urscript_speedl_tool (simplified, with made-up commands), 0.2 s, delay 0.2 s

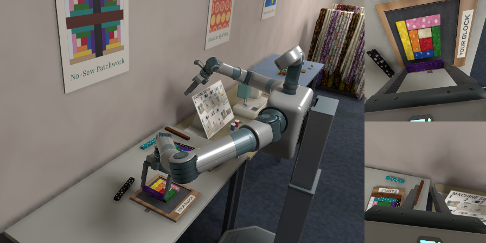R 92 793 1955, -50 82 28, 49 0 87, 45. L -67 1034 1265, -13 97 -20, 85 1 -53, 124. Base. Camera 1106, 3 46 89, 100 -7 0

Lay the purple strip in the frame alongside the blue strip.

right: speedl(in_tool([0.000, 0.000, 0.000, 0.00, 0.00, 0.00]), a=5)
right: rq_move(166)
left: speedl(in_tool([-0.002, 0.000, 0.002, 0.00, 0.00, 0.00]), a=5)
left: rq_move(18)
set_base([0.000, 0.000, 0.00])
